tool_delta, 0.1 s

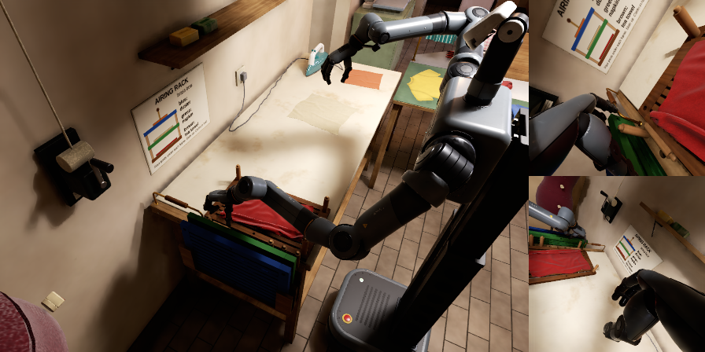R 282 624 1205, 0 100 0, -99 0 -12, 40, tips 17 19 124, 26 75 125, 6 75 125, -15 75 121. L -171 931 778, -29 93 -20, 81 13 -57, 71, tips 17 13 122, 29 -106 124, 6 -44 75, -13 -40 67. Base. Camera 1885, 0 69 73, 100 0 0

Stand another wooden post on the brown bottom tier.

R500500500500500500501t500500500i500500500r500500500 L499500499499505501499t500500500i500501500m500500499r500500500 B500500500
